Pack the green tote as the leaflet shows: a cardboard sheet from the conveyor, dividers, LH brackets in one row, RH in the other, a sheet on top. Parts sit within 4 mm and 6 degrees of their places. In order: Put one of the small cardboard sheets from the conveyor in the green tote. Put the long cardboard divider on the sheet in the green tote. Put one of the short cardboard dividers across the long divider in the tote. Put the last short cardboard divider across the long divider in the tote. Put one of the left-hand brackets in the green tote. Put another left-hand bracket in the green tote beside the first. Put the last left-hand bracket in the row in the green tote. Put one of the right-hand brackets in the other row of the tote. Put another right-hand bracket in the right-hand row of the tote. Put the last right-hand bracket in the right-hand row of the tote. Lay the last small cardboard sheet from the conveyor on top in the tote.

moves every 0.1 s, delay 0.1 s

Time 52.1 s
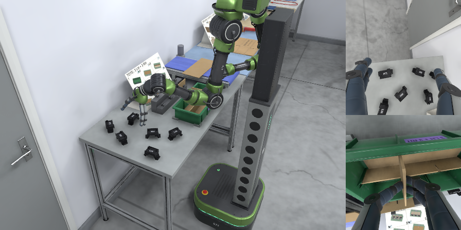C536 R558770684453587512455488412000t500493644i512507646m488508646e656705693 L447720548462591483425481564126t500575645i512426647m488426647e551714577

Ri500476487
hold
hold
R501510500
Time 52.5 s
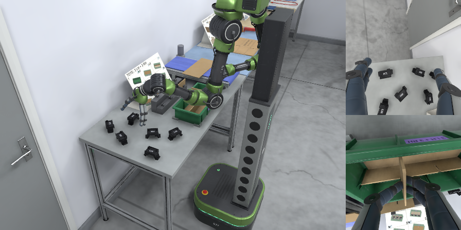C536 R558770684452587512455487412000t500493644i512507646m488508646e656705693 L447720548462591483425481564126t500575645i512426647m488426647e551714577

R501521500
R501529500500499500500
R501530500
R501526500
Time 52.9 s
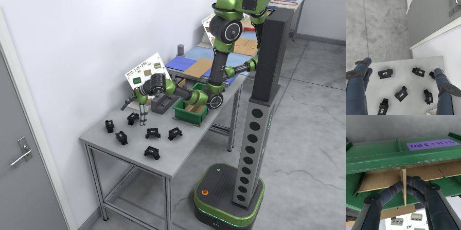C536 R558778684452587511456487411000t500493644i512507646m488508646e655705693 L447720548462591483425481564126t500575645i512426647m488426647e551714577

R501520500
R501512500t500523487m500478488
hold
R501502500
